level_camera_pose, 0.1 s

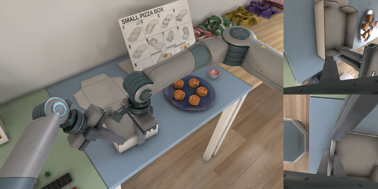R -1 657 427, 1 100 0, -54 0 84, 13. L -64 613 391, 63 76 18, 58 -61 55, 0. Base. Camera 1421, 1 71 71, 100 -1 0
R500664357501600500446500584013 L484653348563576518558439555000 B500500500

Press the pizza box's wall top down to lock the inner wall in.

L485658348562576517558440555004
